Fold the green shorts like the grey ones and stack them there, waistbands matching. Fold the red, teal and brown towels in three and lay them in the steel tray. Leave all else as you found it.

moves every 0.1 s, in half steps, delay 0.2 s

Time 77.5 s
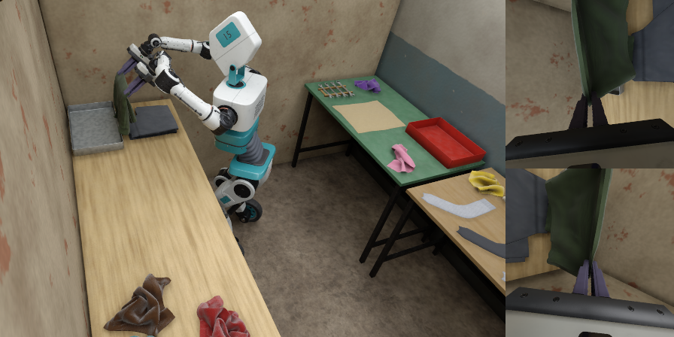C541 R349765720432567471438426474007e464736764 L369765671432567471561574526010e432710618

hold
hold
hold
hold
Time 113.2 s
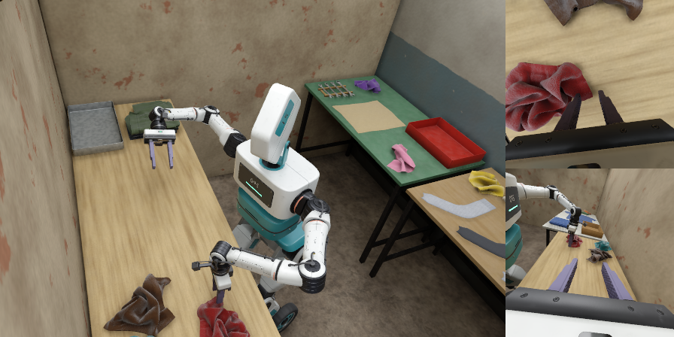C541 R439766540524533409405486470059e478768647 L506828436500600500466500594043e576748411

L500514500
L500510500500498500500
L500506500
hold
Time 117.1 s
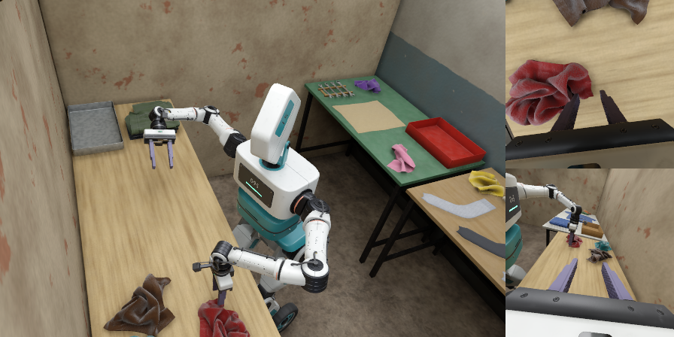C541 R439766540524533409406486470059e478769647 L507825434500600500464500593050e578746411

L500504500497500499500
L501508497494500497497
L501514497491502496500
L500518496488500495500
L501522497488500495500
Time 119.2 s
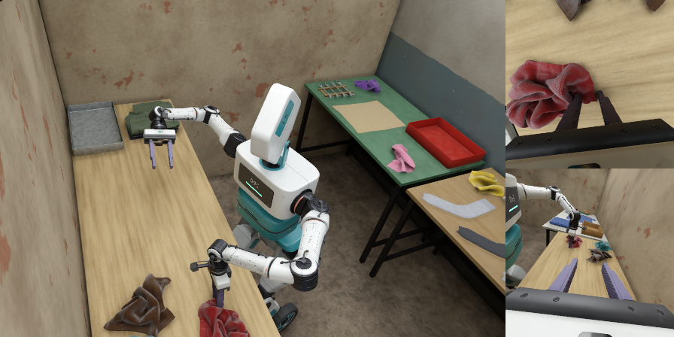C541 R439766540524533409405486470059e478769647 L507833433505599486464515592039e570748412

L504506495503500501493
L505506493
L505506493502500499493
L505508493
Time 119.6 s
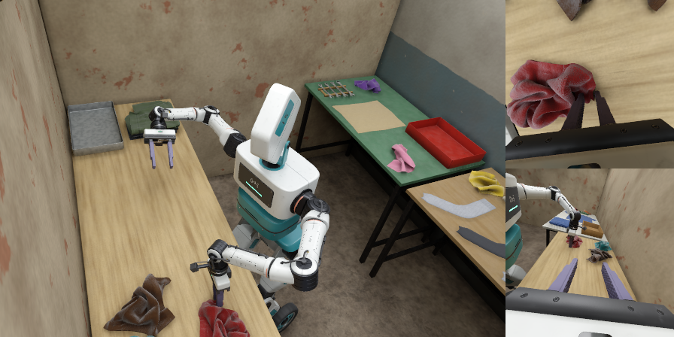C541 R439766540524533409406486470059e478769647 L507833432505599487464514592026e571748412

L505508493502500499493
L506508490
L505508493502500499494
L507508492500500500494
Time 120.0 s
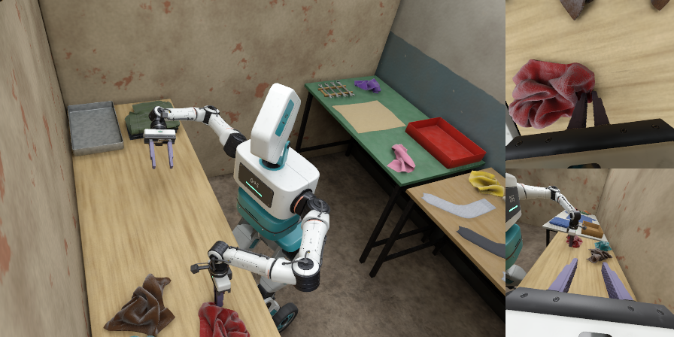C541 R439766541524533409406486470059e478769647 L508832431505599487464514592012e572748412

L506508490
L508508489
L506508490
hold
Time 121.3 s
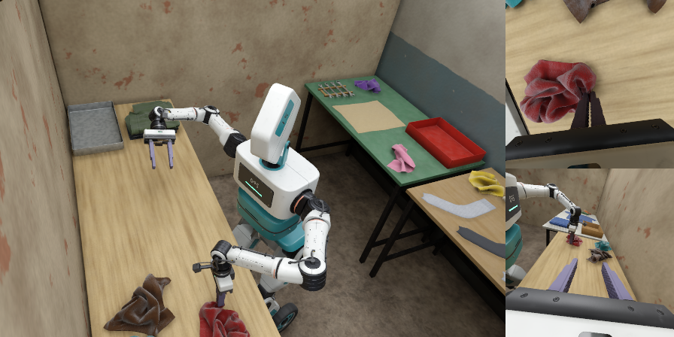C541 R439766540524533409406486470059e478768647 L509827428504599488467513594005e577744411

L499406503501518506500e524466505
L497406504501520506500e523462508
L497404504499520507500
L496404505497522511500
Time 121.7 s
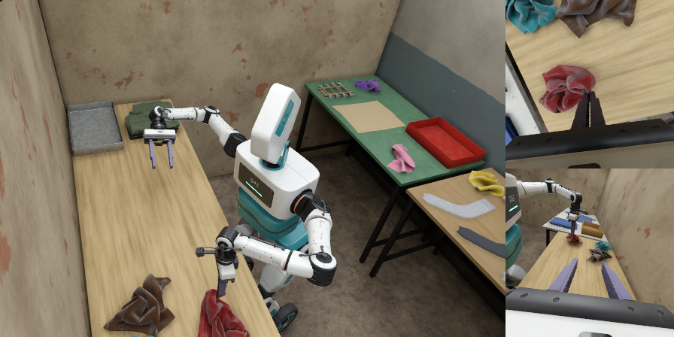C541 R439766540524533409406486470059e478768647 L509805428498599490479509597004e582738412

L495406507495524512500
L493406513493526513500
L490406515493526516500e516468512
L489408518491528517500e517466513
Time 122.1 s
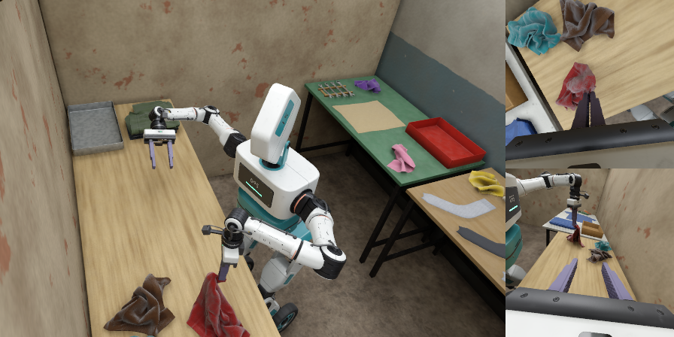C541 R439766540524533409406486470059e478768647 L508784430488599489495510599004e586731414

L489408518487528517500
L488410520487526517500
L488412523487526517500
L486414524484526516500
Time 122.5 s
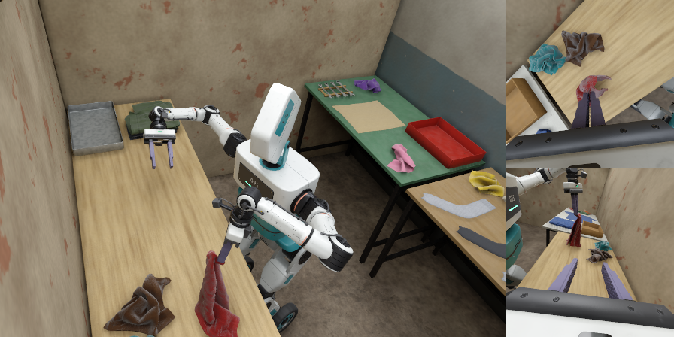C541 R439766540524533409406486470059e478768647 L506763433474595486514519597004e589724417

L484416525482526517500e503470517
R500500500 L482418526481526515500e502470520
L482418526479526516500e497470520
L480418530478524515500
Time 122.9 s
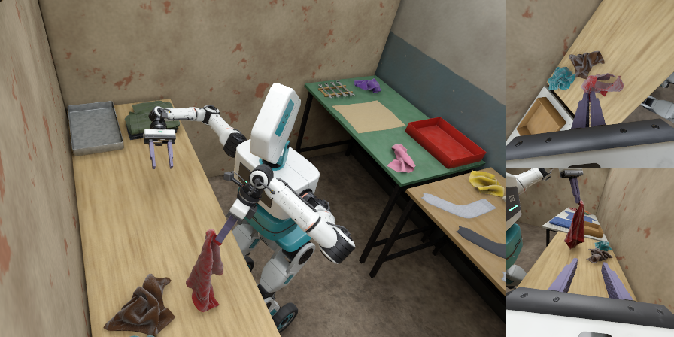C541 R439766540524533409406486470059e478768647 L503744439459589481529532590004e590718420

L477418532478522515500
L471420537476522514500
L465422540475522512500
L462424542475522512500e477462536
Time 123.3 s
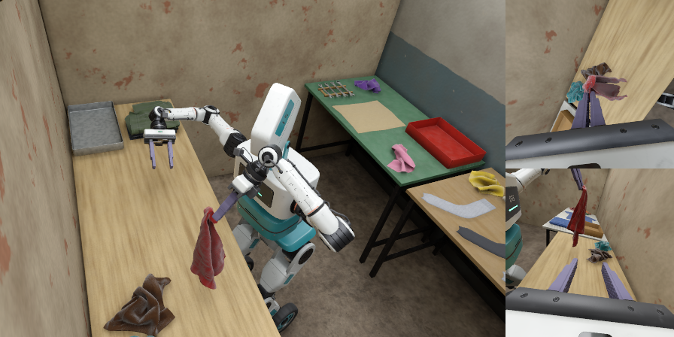C541 R439766540524533409406486470059e478768647 L499726445446581477541550577004e588711425

L457428545475520512500e476464539
L454432549475518512500e469466543
L449434552476518511500e466468545
L446438551475516509500e465470547
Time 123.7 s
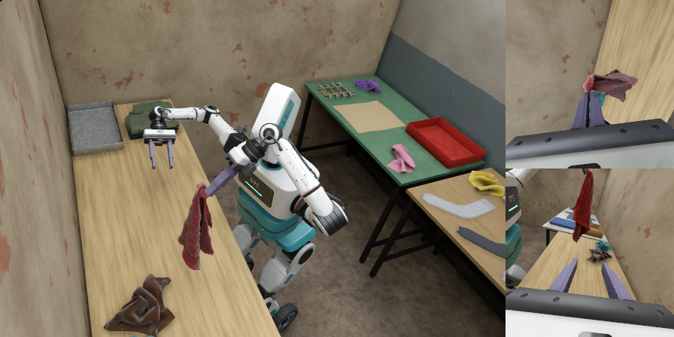C541 R439766540524533409406486470059e478768647 L490709454435571472547566558004e581703433

L446442551475516509500e464472550
L446446551478514510500e466476549
L448450550478512510500e468480550
L454460544482510508500e473484545
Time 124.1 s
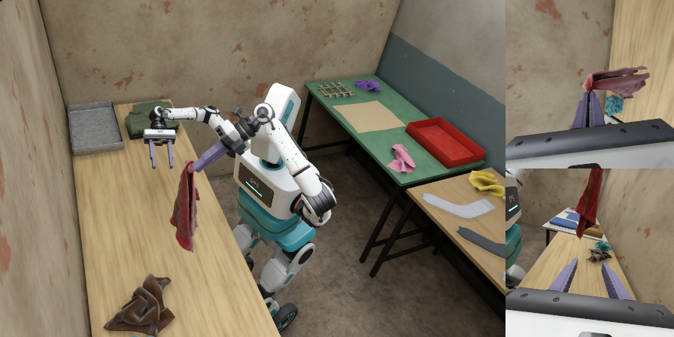C541 R439766540524533409405486470059e478768647 L479695466427561468549578539004e573696444

L462468535485508506500
L473476525489506504500
L480484518490504503500
L490492510
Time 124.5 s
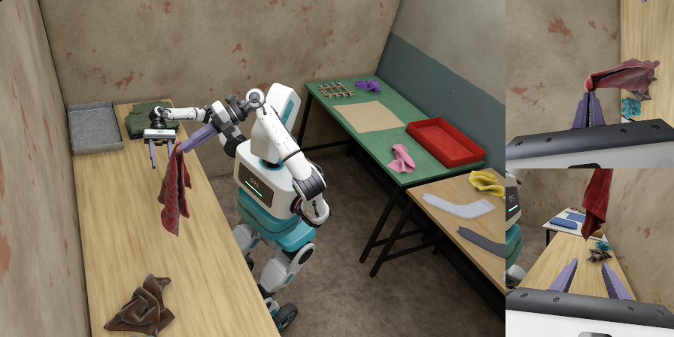C541 R439766540524533409405486470059e478768647 L468686476422553466547585524004e566692455

hold
hold
hold
L500500500500502500500
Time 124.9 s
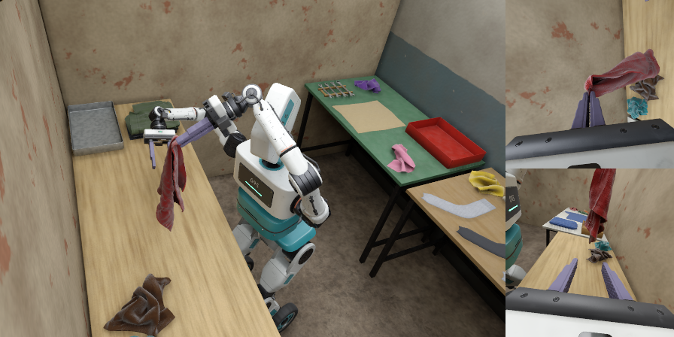C541 R439766540524533409406486470059e478768647 L466684478421550465546587520003e564691458

E497498
E479484
E449460
E418436
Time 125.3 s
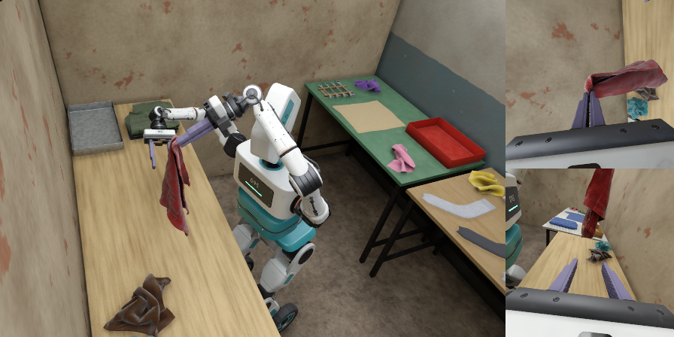C541 R439766540524533409405486470059e478768647 L466684478421550466546586520003e564691457

E400423
E403425
E426442
L500500500499500502500
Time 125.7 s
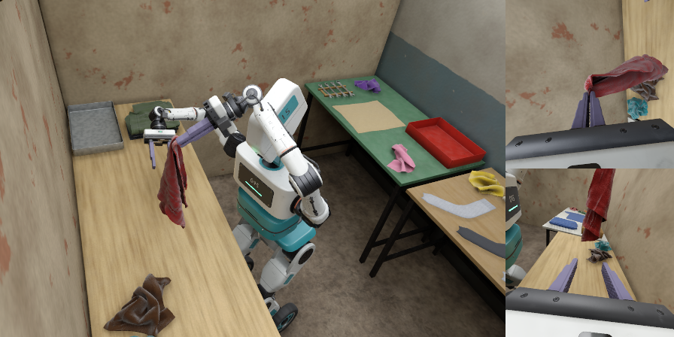C541 R439766540524533409405486470059e478768647 L466684478421550466546586520003e564691457

hold
hold
hold
hold
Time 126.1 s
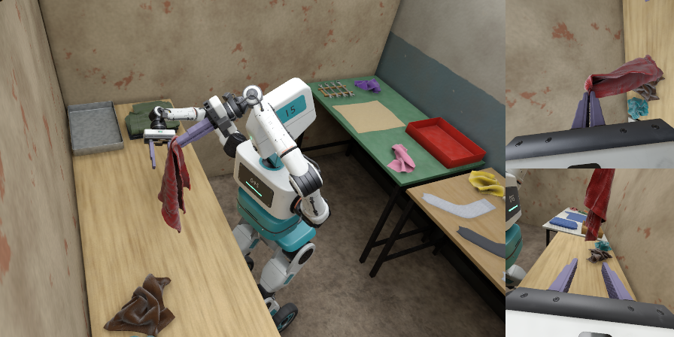C541 R439766540524533409406486470059e478768647 L466684478420550466546587519003e565691457

hold
hold
hold
hold
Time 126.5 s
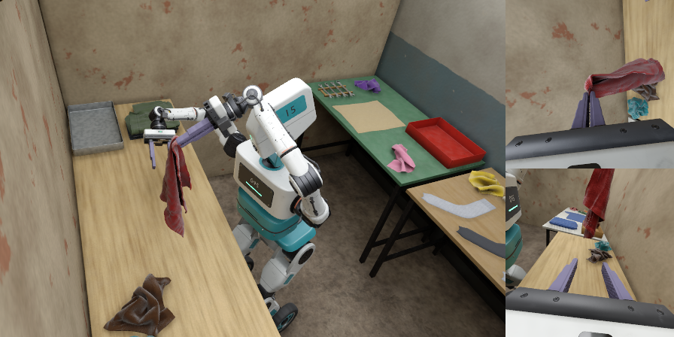C541 R439766540524533409406486470059e478768647 L466684478420550466546587519003e565691457

hold
hold
hold
hold
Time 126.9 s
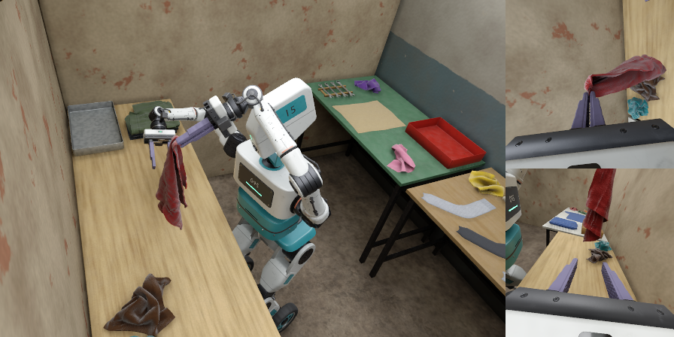C541 R439766540524533409406486470059e478768647 L466684478420550466546587519003e565691457

hold
hold
hold
hold
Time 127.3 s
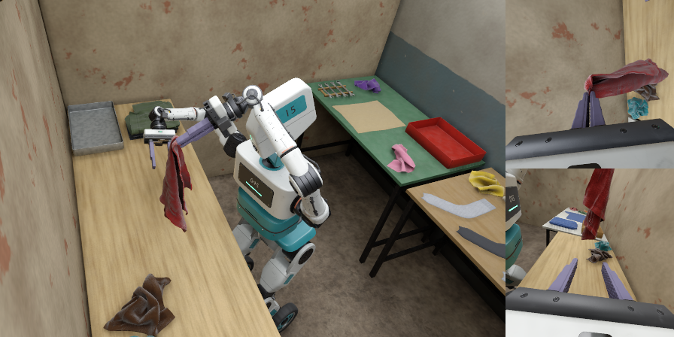C541 R439766540524533409406486470059e478768647 L466684478420550466546587519003e565691457

hold
hold
hold
hold
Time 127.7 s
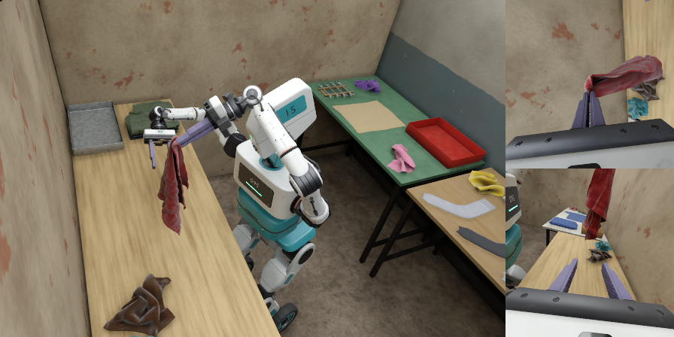C541 R439766540524533409406486470059e478768647 L466684478420550466546587519003e565691457

hold
hold
hold
hold
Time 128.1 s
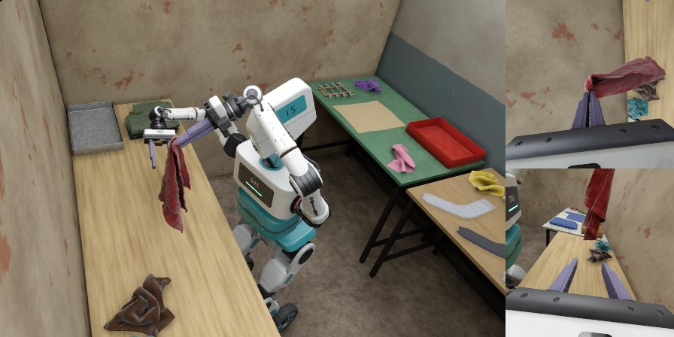C541 R439766540524533409406486470059e478768647 L466684478420550466546587519003e565691457

hold
hold
hold
hold
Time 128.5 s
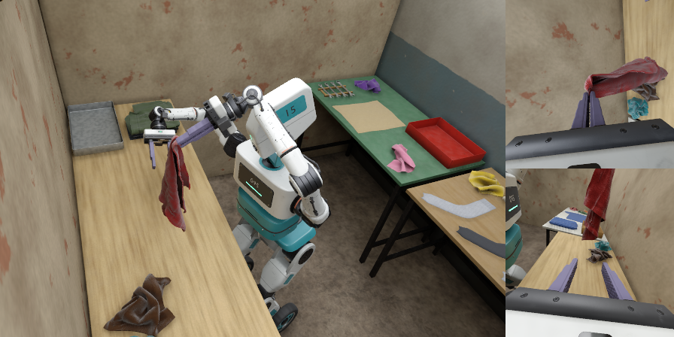C541 R439766540524533409406486470059e478768647 L466684478420550466546587519003e565691457

hold
hold
hold
hold
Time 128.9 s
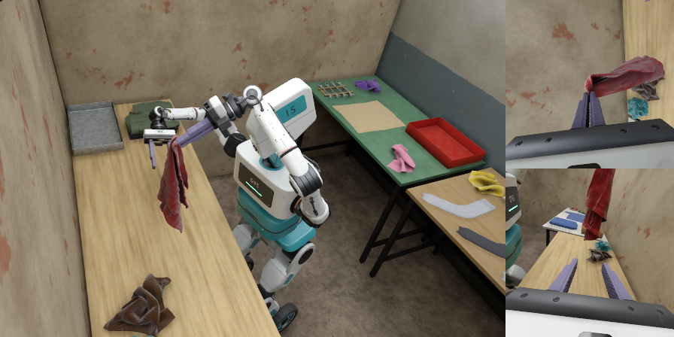C541 R439766540524533409406486470059e478768647 L466684478420550466546587519003e565691457

hold
hold
hold
hold
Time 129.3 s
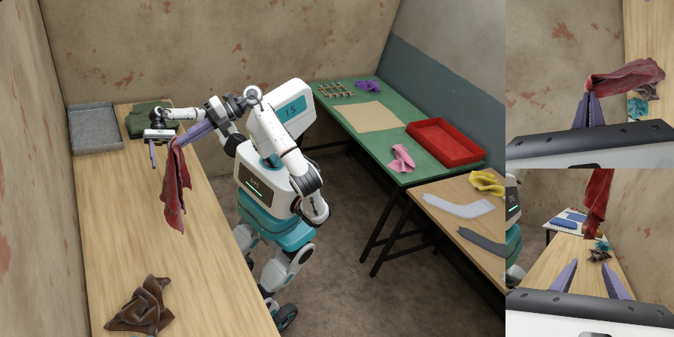C541 R439766540524533409406486470059e478768647 L466684478420550466546587519003e565691457

hold
hold
hold
hold
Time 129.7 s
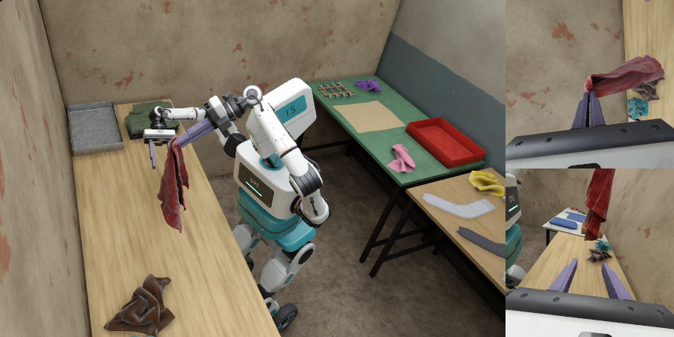C541 R439766540524533409406486470059e478768647 L466684478420550466546587519003e565691457

hold
hold
hold
hold
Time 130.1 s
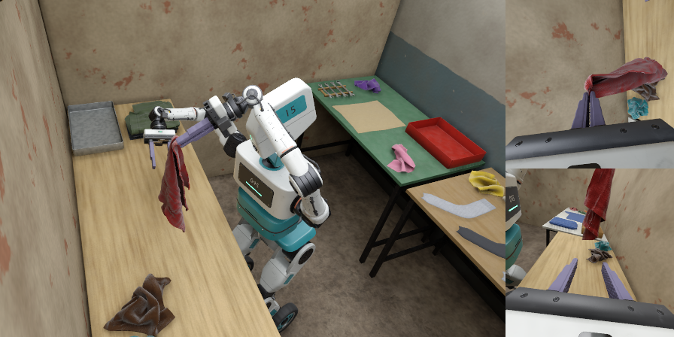C541 R439766540524533409406486470059e478768647 L466684478420550466546587519003e565691457

hold
hold
hold
hold
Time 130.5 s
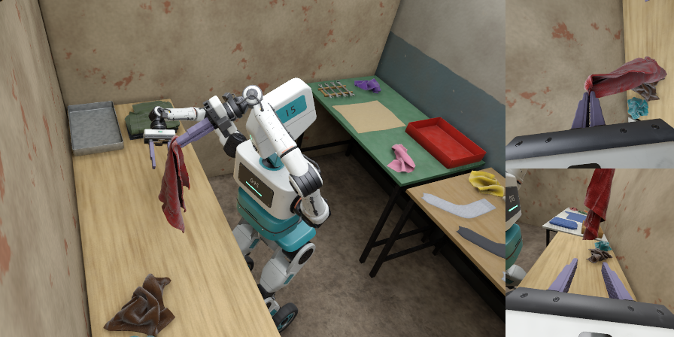C541 R439766540524533409406486470059e478768647 L466684478420550466546587519003e565691457

hold
hold
hold
hold
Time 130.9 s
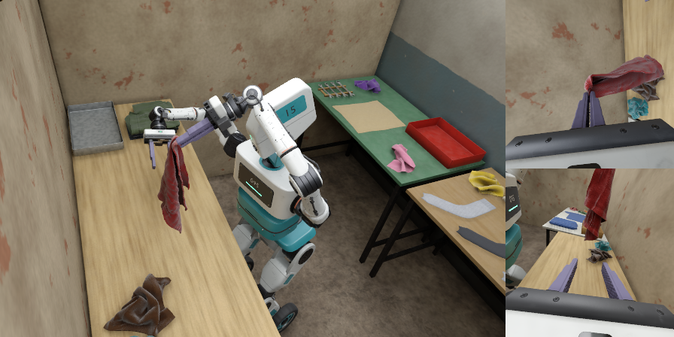C541 R439766540524533409406486470059e478768647 L466684478420550466546587519003e565691457

hold
hold
hold
hold
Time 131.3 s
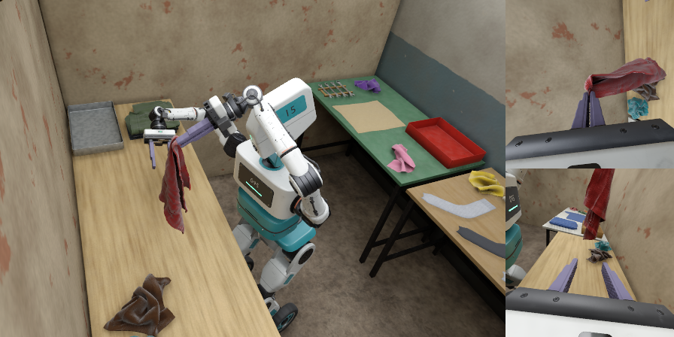C541 R439766540524533409406486470059e478768647 L466684478420550466546587519003e565691457

hold
hold
hold
hold
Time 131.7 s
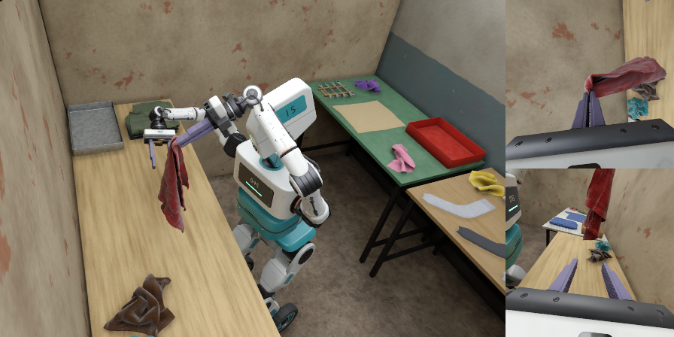C541 R439766540524533409406486470059e478768647 L466684478420550466546587519003e565691457

hold
hold
hold
hold
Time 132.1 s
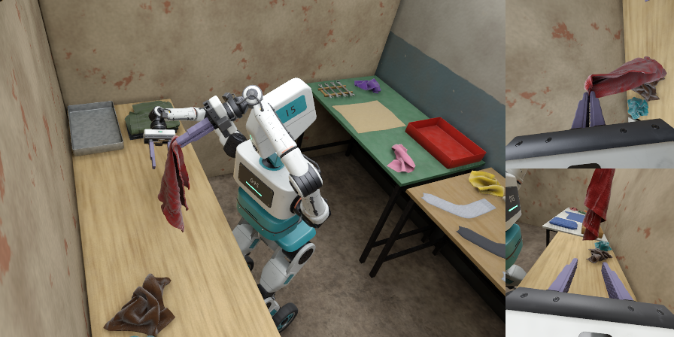C541 R439766540524533409406486470059e478768647 L466684478420550466546587519003e565691457

hold
hold
hold
hold
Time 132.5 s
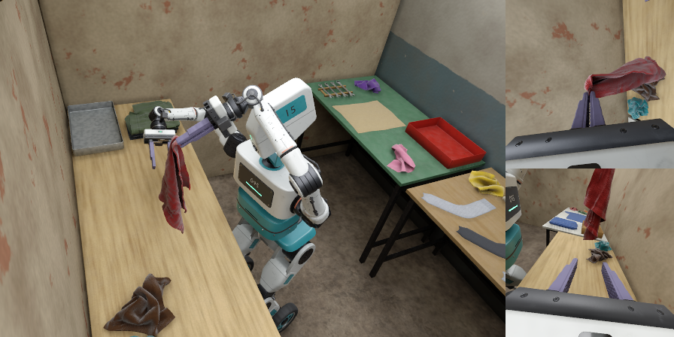C541 R439766540524533409406486470059e478768647 L466684478420550466546587519003e565691457

hold
hold
hold
hold
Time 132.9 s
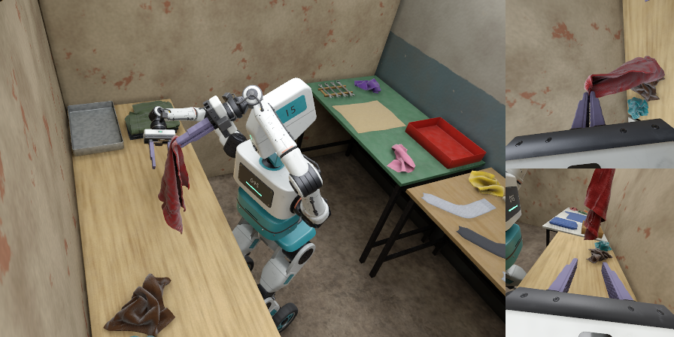C541 R439766540524533409406486470059e478768647 L466684478420550466546587519003e565691457

hold
hold
hold
hold
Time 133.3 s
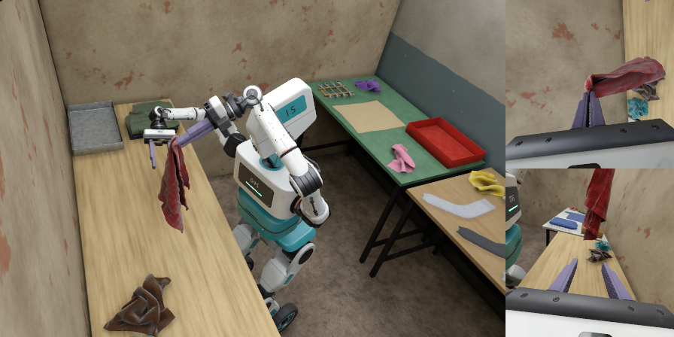C541 R439766540524533409406486470059e478768647 L466684478420550466546587519003e565691457

hold
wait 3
L500500500502500501500
R501500498 L500502500504498500500
R502500497498500499500 L502504501509496500500
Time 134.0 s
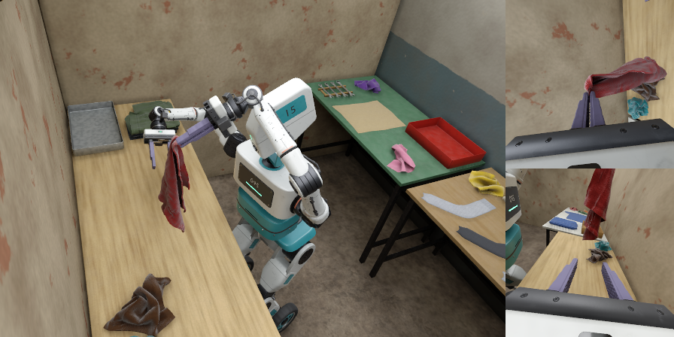C541 R439766540524533409406486470059e478768647 L466684478420550466546587519003e565691457

R503502495 L502506501511494501500
R502502492 L501506498512492502500
R502500492 L502508497513490501500
R504500493498498499500 L504510497518490501500
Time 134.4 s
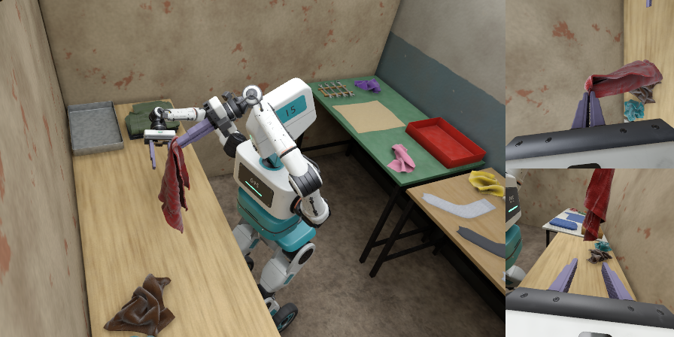C541 R440767540524532409405487470059e478768647 L466685478421551467545586526003e564691457

R505500491 L503510499521488500500
R504500489498500499500 L504512497522486501500
R504502489 L504514500524484502500
R504502489498500499500 L505514498524482502500
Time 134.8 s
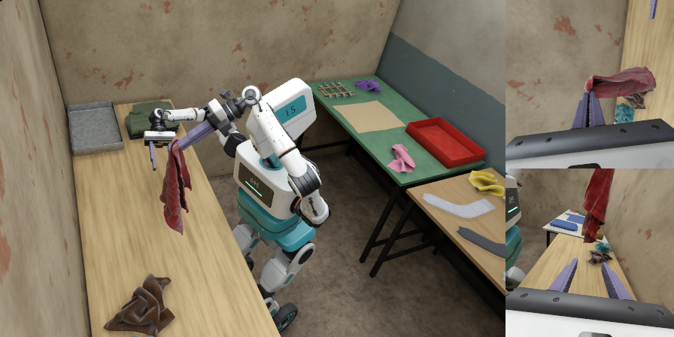C541 R440767538525532408406487470059e478768647 L467687478424556467542581540003e563692457

R507502488 L505514498525482500500
R507500488498500499500 L504514497527482501500
R505500487497500498497 L504514497527482501500
R505502487 L505514498525480500500e501498503
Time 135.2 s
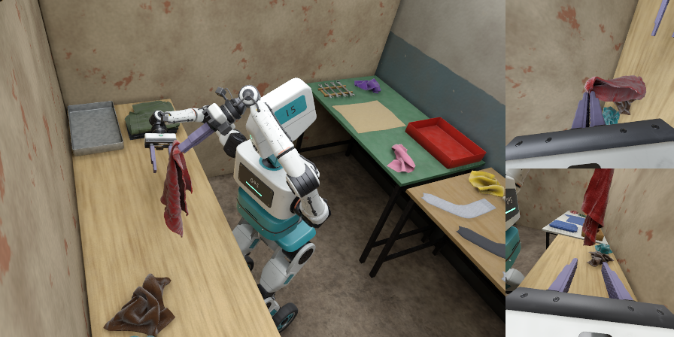C541 R442767535525530408406487470059e477768646 L468690478427561468535572560003e562692457

R504502489498498499500e495504497 L505514498523480499500e502498505
R506500490498498499500 L505514498522480501500
R505500487498500499500 L504516497525480500500
R505502487498500499500 L504516497525480500500
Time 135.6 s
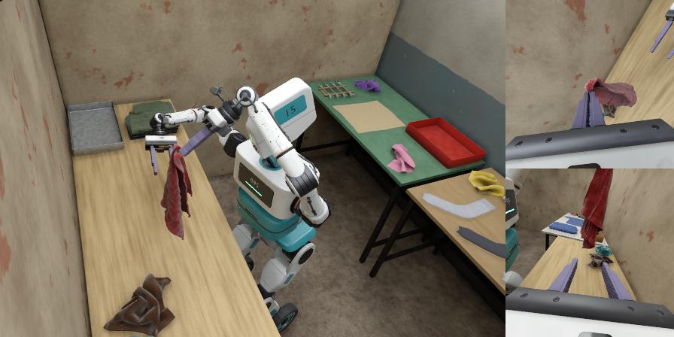C541 R443767532526528408406487469056e476768646 L469693477431566470524559577003e562692458

R504502489498500499500 L504514500523480499500
R506500490497500498500 L504514500522478501500
R507500488 L505514498522478501500
R505502487498500499500 L505514496522478498500
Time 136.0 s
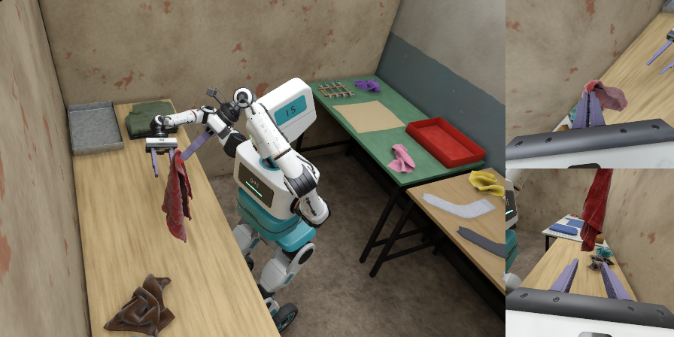C541 R444767529527527407406488469056e475768646 L470697477436572473511544589003e561693458

R505502487 L504514497522478498500
R504502489498500499500 L503516499522478498500
R507502488498500499497 L505514498521476500500
R507500488498500499500 L505514498521476500500
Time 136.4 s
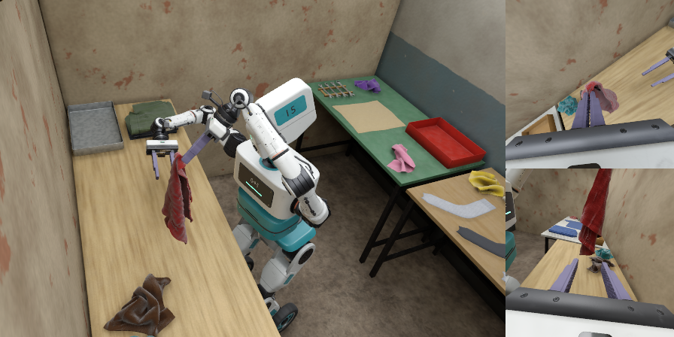C541 R445768527527525407405488470056e475767645 L471700476441576474496529596003e559693458

R507500488498498499500 L505514498521476500500e501500503
R505500487497498498500 L504514497520476497500e500498504
R502500488 L504514497520476497500e496500503
R504502489498500499500 L505516498519476499500
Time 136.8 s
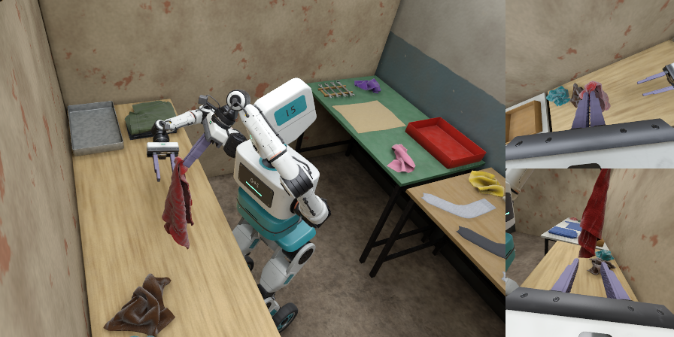C541 R446768524527524407405488469053e474767645 L471703476445580476480515597003e558694458

R507502488 L505514498519476499500
R507500488498500499500 L505512498519474499500
R505500487 L503514499518474496500
R504502489498500499500 L504516497516474495500
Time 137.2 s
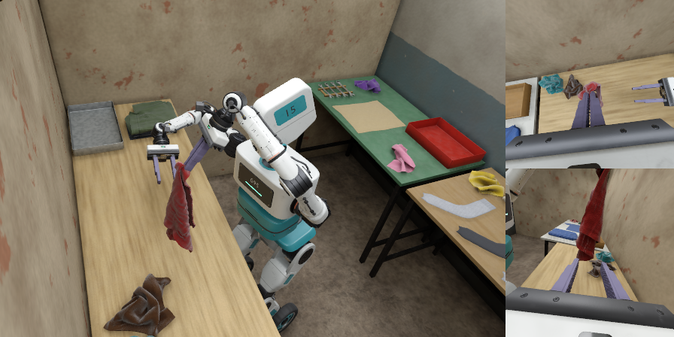C541 R447768521528522407406489469053e472766644 L473706475451584479461500592003e558694458

R504502489497500498500 L504516497517474498500
R507502488 L505514498517474498500
R507500488498500499497 L506514497515474497500
R504500489 L504514497515474497500
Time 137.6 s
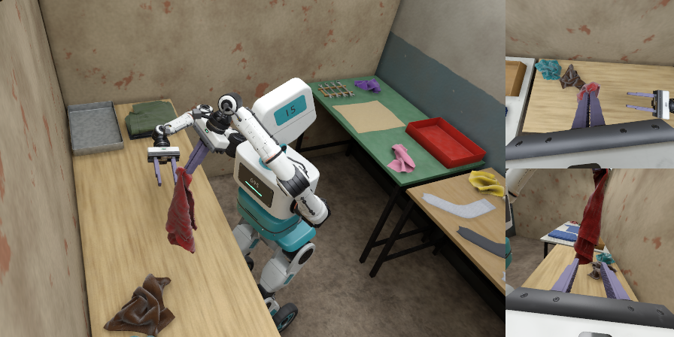C541 R448768518528520406405489469053e471765643 L473710475457588481443489581003e556695458

R504502489498500499500 L503514499515474497500
R504502489 L504512500513476498500
R505502491498500499500 L504510500511478497500
R505500491 L503510499509482496500
